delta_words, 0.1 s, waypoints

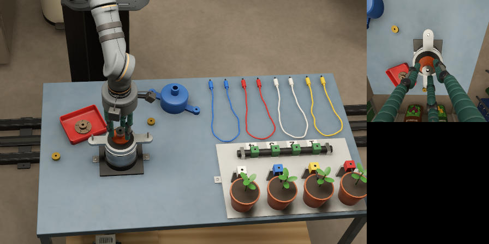R -86 1474 1018, 0 100 0, 76 0 -65, 40. Camera 1634, 6 81 58, 100 -7 0

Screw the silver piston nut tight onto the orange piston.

R right 0 ccw 39
